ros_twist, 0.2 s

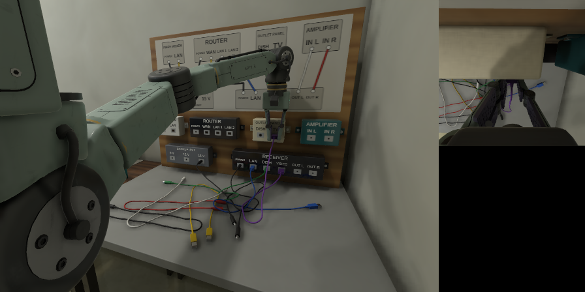R 865 -152 991, 8 0 -100, 0 -100 0, 20. Base. Camera 154 -213 1130, 90 35 -25, 35 -94 -2

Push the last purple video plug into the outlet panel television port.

twist: {linear: {x: -0.019, y: -0.002, z: 0.000}, angular: {x: -0.03, y: 0.03, z: 0.00}}
gripper: {position: 0.030}
cmd_vel: {linear: {x: 0.002, y: 0.000}, angular: {z: 0.00}}
